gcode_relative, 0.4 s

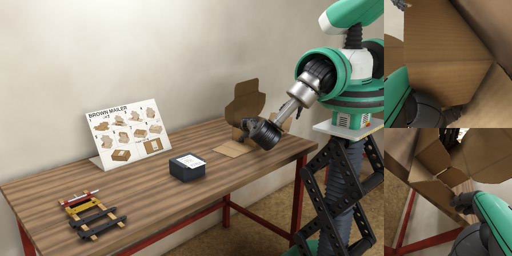R 490 -345 900, 34 17 -92, 19 95 25, 96, tips 15 -15 122, 21 109 122, 4 109 124, -13 110 120, -28 107 100. L 504 81 872, 68 5 -73, -12 99 -3, 0, tips 18 -34 125, 24 -46 124, 5 -49 123, -12 -51 120, -27 -48 109. Base. Camera -637 1364 1559, 72 -60 -34, -64 -76 -3

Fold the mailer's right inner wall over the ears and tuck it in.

T1 G91 G1 X4.4 Y21.0 Z-17.5 A3.3 B2.3 C3.0 S96.0
